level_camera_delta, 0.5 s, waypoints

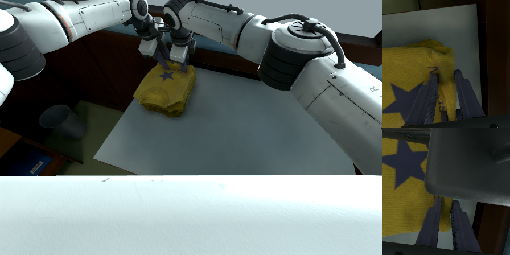R -28 407 539, 2 93 38, 28 -37 89, 17. L -105 407 564, 20 92 33, 28 -37 88, 29. Base. Head 0 60. Camera 1263, 0 87 50, 100 0 0

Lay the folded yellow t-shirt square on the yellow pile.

R503494514500500500541 L505494513500500500530 B500500500
